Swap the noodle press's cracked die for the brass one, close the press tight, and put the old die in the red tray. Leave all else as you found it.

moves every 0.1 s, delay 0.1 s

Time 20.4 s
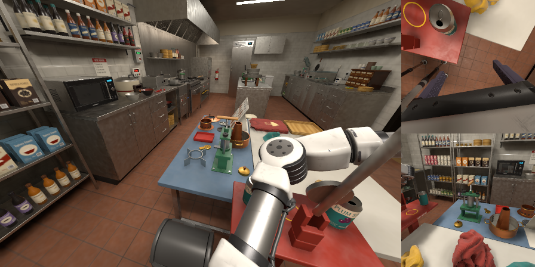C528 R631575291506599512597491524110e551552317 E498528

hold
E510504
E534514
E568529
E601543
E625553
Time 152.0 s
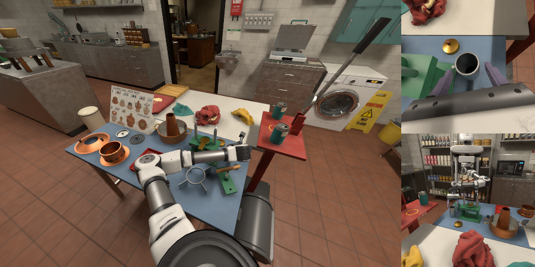C541 R550649387508571570599500488074e457604325 E507541

R502515515
R501509510
R500505505
R500502502
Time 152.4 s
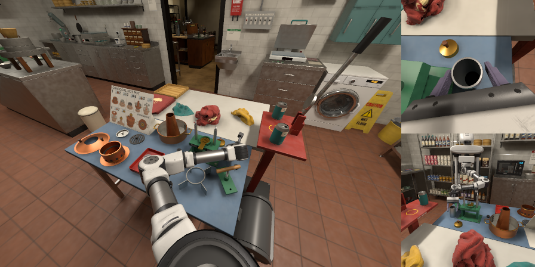C541 R551655392508571570599500488074e459607325 E507541

hold
hold
R500500500500500500469
hold
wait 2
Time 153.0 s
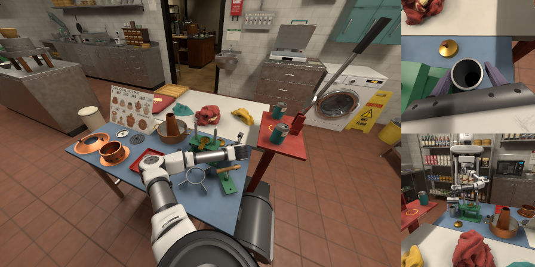C541 R551655393508571570599500488074e459607325 E507541

hold
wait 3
R500495500
R500488499
R499475499
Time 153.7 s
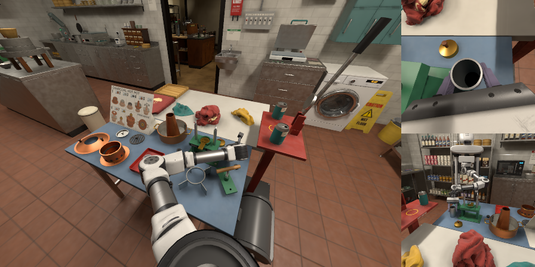C541 R551655392508571570599500488055e459607325 E507541

R497464496500501500500e491480501
R491457491500503500500e485476497
R485456486501505500500e478476491
R480456482501506500500e470478484
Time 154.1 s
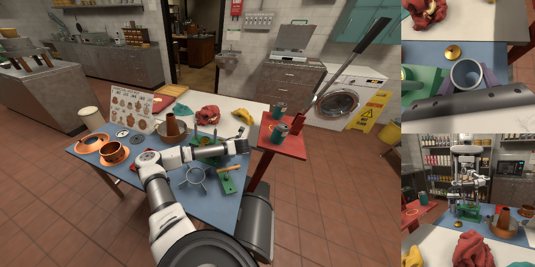C541 R549643391509571569599500486055e456600325 E507541

R477456479500507500500e468477480
R474456478500507500500e467476476
R473458479500507500500e467477473
R469465484500507500500
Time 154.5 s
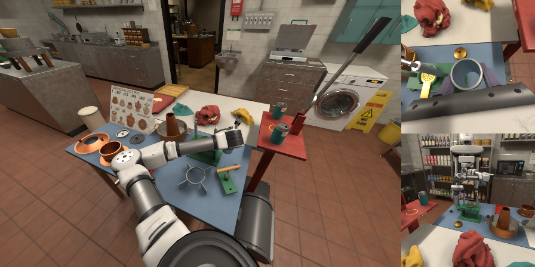C541 R540625383516571568597500477055e444591318 E507541

R464474490500507500500
R456486499500507499500
R450494505500507499500
R448498509501507500500
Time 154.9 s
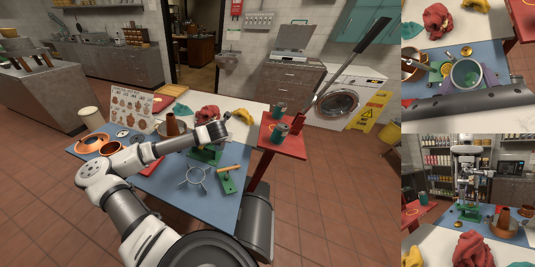C541 R526615379523571566595500468055e431586304 E507541

R452499512501507500500
R466500518500505500500
R482501524500503500500
R500501530e508497517
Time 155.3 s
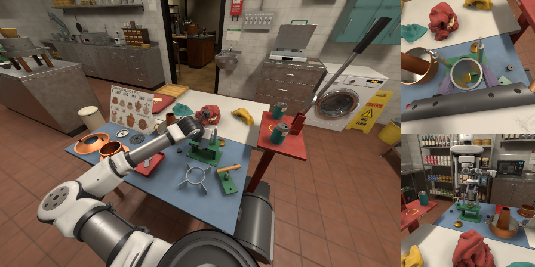C541 R508615384529571564591500459055e423589289 E507541

R509501532e513497525
R512501528e514495526
R510501520
R507500512
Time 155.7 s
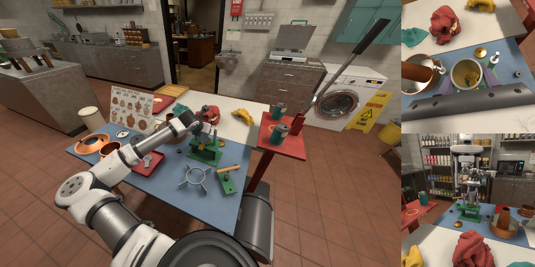C541 R510617396530571564591500458055e427588297 E507541

R504497507
hold
hold
R499499500500501500500
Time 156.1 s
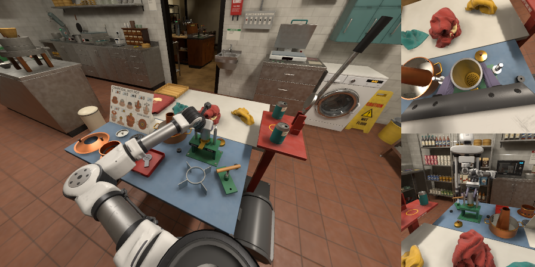C541 R512616400530571564591500458055e429587301 E507541

hold
hold
hold
R500500499
R500502500
